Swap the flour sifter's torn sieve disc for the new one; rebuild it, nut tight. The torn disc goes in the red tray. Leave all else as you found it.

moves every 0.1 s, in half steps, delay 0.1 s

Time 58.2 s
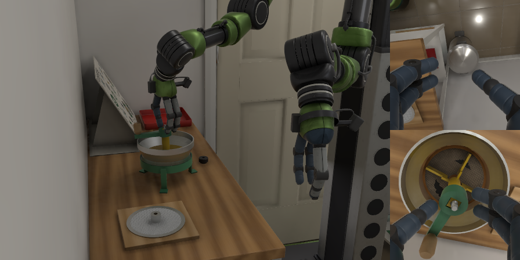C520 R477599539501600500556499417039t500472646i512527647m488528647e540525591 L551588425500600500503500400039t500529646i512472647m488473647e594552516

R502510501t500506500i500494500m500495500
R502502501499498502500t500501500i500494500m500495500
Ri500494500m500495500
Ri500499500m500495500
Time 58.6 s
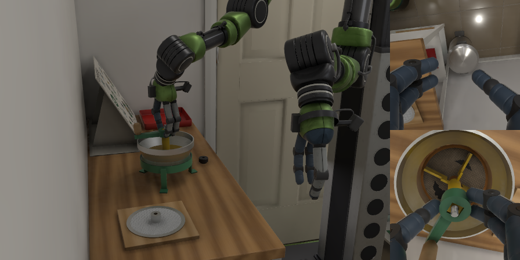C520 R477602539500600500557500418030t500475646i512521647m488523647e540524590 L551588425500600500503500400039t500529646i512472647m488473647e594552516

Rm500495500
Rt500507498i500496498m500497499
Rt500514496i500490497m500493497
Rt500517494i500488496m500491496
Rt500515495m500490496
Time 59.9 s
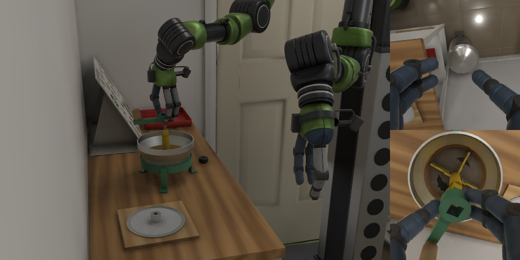C520 R477589540500600499561499421026t500477645i512519646m488521646e543529594 L551589425500600500503500400039t500529646i512472647m488473647e594552516

R453512595497440503500
R449544600496444505500
R450562598496450505500
R452574593496454505500
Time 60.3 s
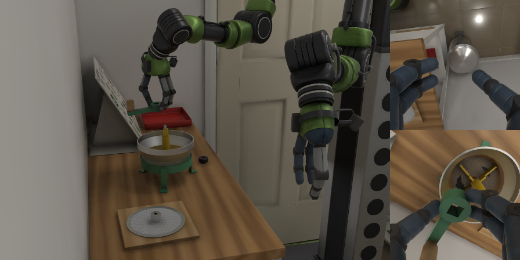C520 R470588554499600497584499446026t500477645i512519646m488521646e546539607 L551588426500600500503500400039t500529646i512472647m488473647e594552516

R457584588498454504500
R460592581498454504500
R465602572496454505500
R470608561496454505500
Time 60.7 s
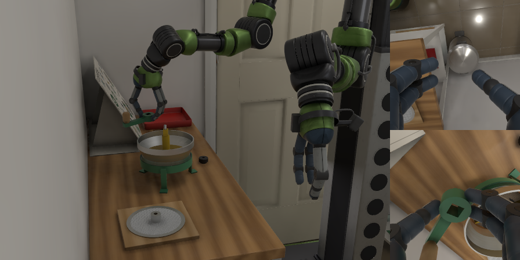C520 R462601569499600496596500471026t500477645i512519646m488521646e549544618 L551588425500600500503500400039t500529646i512472647m488473647e594552516

R478614547496456505500
R486616533496460505500
R493608521497468503500
R498588510497478503500
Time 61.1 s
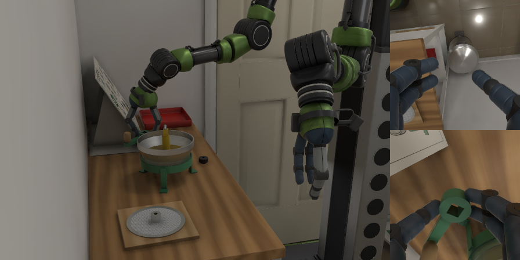C520 R457620577499600494600501497026t500477645i512519646m488521646e548546623 L551588426500600500503500400039t500529646i512472647m488473647e594552516

R500564504
R503544503
R503526503t500509498i500492498m500492498
R502512501t500499500i500499500m500499500
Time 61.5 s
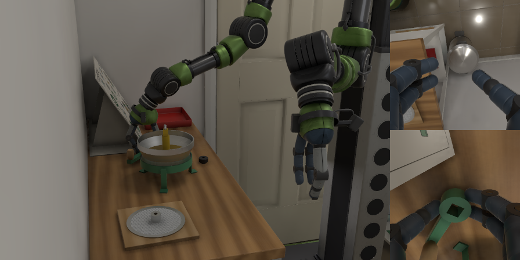C520 R457634578499600493600502506026t500477645i512519646m488521646e545544623 L551589425500600500503500400039t500529646i512472647m488473647e594552515

R502506501t500499500i500501500m500501500
Rt500498500i500503500m500503500
R501500503500498500500t500497500i500504500m500504500
Rt500494500i500510500m500508500
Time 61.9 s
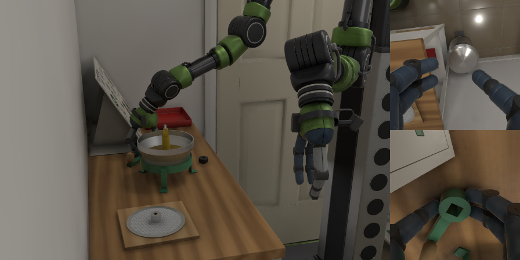C520 R457636578498600492600502506030t500474645i512521647m488522647e544543622 L551588425500600500503500400039t500529646i512472647m488473647e594552516

Rt500494500i500511500
Rt500497500
R503496503i500506500
R504482502
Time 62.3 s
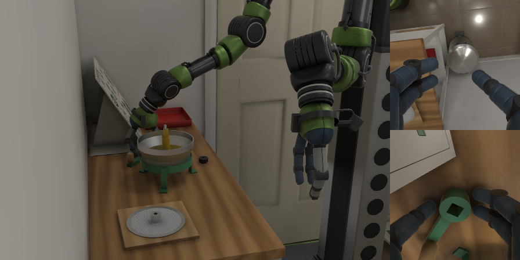C520 R457636578498600492600502507044t500468645i512530647m488529647e544543622 L551588425500600500503500400039t500529646i512472647m488473647e594552516

R504464502500502500500m500499500
R504432500501504503500t500505499i500495499m500495499
R505406498502510505500t500503500i500497500m500498500
R513384490503514508500i500495500
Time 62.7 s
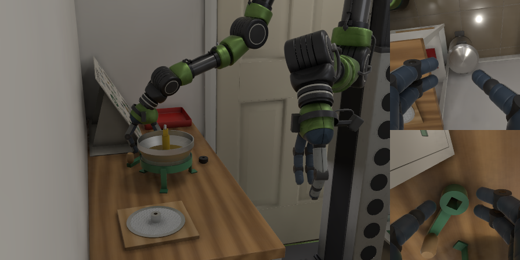C520 R457631578498600492600502506044t500469645i512532646m488529647e547545623 L551588425500600500503500400039t500529646i512472647m488473647e594552516

R521374481505518509500t500504500m500497500
R532376466504520510500t500501500m500498500
R543382453504522510500t500503499i500498499m500497499
R557396437504522510500t500509497i500493498m500492498
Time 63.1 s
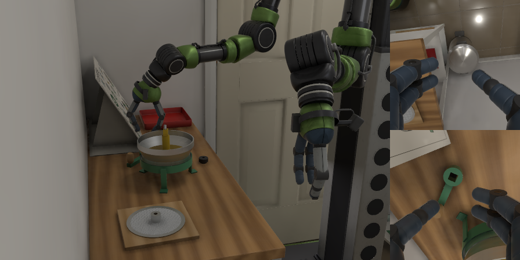C520 R460611575492600495600508497036t500473645i512528646m488526647e554548625 L551588425500600500503500400039t500529646i512472647m488473647e594552515

R568410426506522511500t500501500i500499500m500499500
R577430415507522509500t500504500i500497500m500497500
R582444408505522509500t500499502i500500501m500500501
R587458402505520509500t500501500m500499500
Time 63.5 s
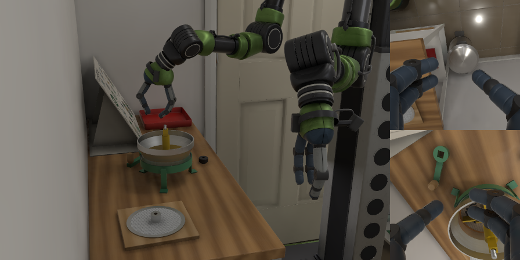C520 R469595563485599500598515485029t500477644i512525646m488523646e558548620 L551588425500600500503500400039t500529646i512472647m488473647e594552515

R587468400504520510500t500506498i500495499m500494499
R590484399506522511500t500501501i500496501m500498501
R589496401506524511500t500501501m500497501
R583522411506524511500i500497501
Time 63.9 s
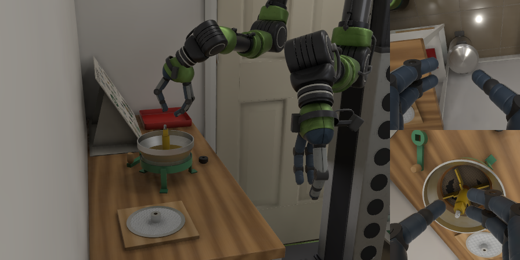C520 R483589546479598505594521473022t500481644i512521646m488519646e560546610 L551588425500600500503500400039t500529646i512472647m488473647e594552516

R570542425504520510500t500503499i500498499m500497499
R547554450503516508500t500501500i500498500m500499500
R526548474502510505500t500506498i500495498m500495498
R509532493t500510496i500491497m500491497
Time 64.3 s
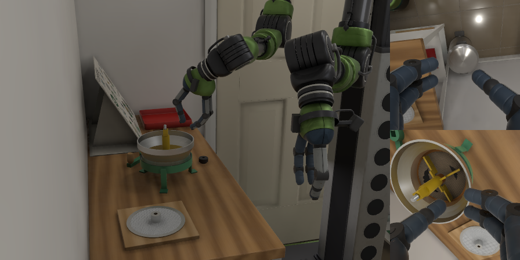C520 R495595532474596511588528463020t500481645i512519646m488517646e562540598 L551589425500600500503500400039t500529646i512472647m488473647e594552516

Rt500499500i500500501m500501500
R503504503t500496502
Ri500505502
hold
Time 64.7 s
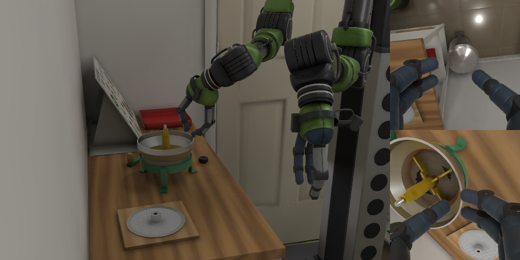C520 R496599531474596512587529461014t500484644i512516646m488515646e562539595 L551588426500600500503500400039t500529646i512472647m488473647e594552516

Ri500501500
R501506503t500499500
R499520502
R499536502t500502499i500498499m500499500
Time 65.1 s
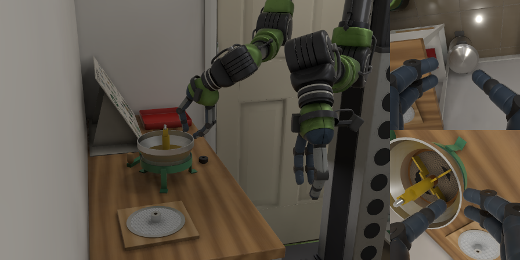C520 R496599531474596512587529461019t500481645i512518647m488518646e562539595 L551588425500600500503500400039t500529646i512472647m488473647e594552516

R502548501499502502500t500507498i500494498m500495499
R502548501t500504500i500495500m500496500
R502542501t500503501m500496501
R501528503t500502501i500497501m500497501
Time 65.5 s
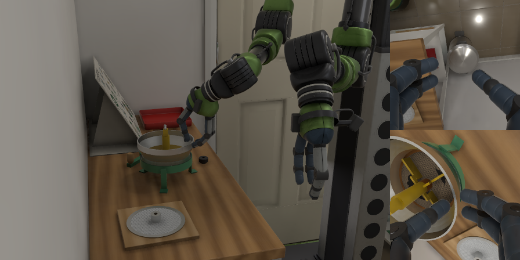C520 R496607530473595512587530460011t500486644i512514646m488514646e561537593 L551588425500600500503500400039t500529646i512472647m488473647e594552516

R501516503498498499500t500503500i500496500m500496500
Rt500504500i500495500m500495500
R503500503t500504500i500495500m500495500
Rt500504500i500495500m500495500
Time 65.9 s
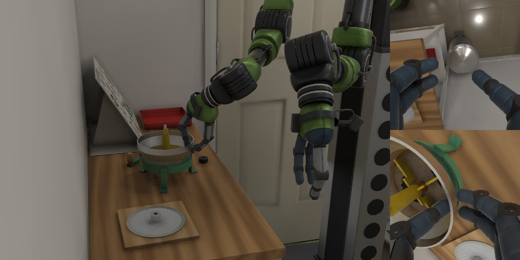C520 R496610530473596512587529461004t500489645i512510647m488510647e561536593 L551588425500600500503500400039t500529646i512472647m488473647e594552516

Rt500499500i500495500m500495500
Rt500513493i500490495m500490495
Rt500528482i500479488m500479488
Rt500539469i500470479m500470479
Rt500537471i500471481m500471481
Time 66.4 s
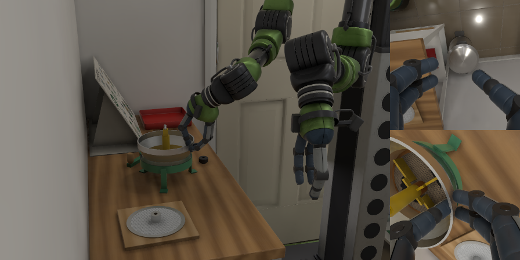C520 R496610531473596511587529461000t500491644i512505645m488505646e561537593 L551589425500600500503500400039t500529646i512472647m488473647e594552516

hold
hold
R501494503t500536472
R499494502
hold
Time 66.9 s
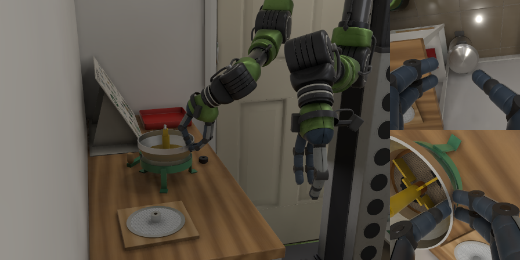C520 R496610531474596511587529461000t500492644i512505645m488505645e561537593 L551588425500600500503500400039t500529646i512472647m488473647e594552516

hold
hold
R503480503
R503462503
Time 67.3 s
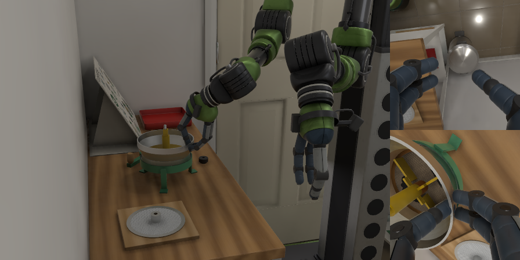C520 R496610530474596511587529461000t500492644i512505645m488505645e561536593 L551588425500600500503500400039t500529646i512472647m488473647e594552516

R503430503
R503406503
R501382503
R503370503
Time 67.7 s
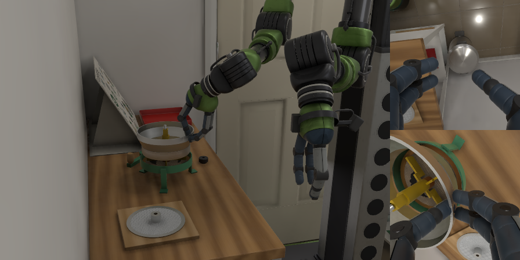C520 R496601531474596511587528461000t500492644i512505645m488505645e562539595 L551588425500600500503500400039t500529646i512472647m488473647e594552516

R504366512
R505372524
R510402558
R516436591
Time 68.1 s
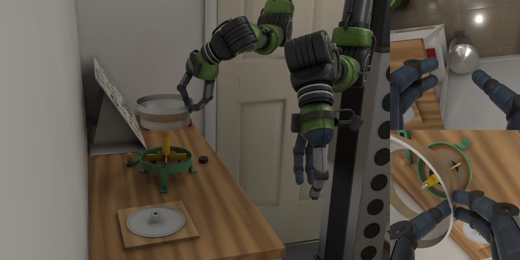C520 R496579532474596511587528461000t500492644i512505645m488505645e563540597 L551589425500600500503500400039t500529646i512472647m488473647e594552516

R520480619
R519508630
R519532630
R521546626
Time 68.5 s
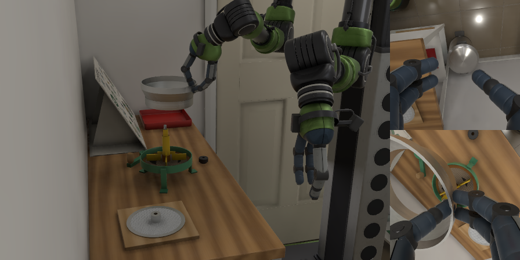C520 R499573548474596511587528461000t500492643i512505645m488505645e567547610 L551588425500600500503500400039t500529646i512472647m488473647e594552516

R520560617
R519572610
R517586600
R515598589
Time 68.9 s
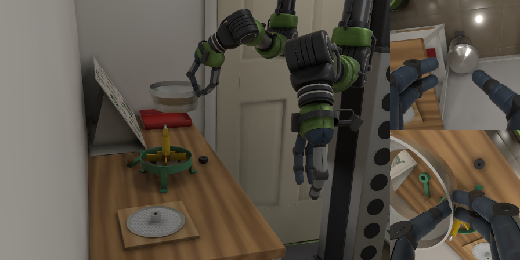C520 R503582568474596511587528461000t500492643i512505645m488505645e575554628 L551588425500600500503500400039t500529646i512472647m488473647e594552516

R513608573
R511616557
R508620538
R506620526
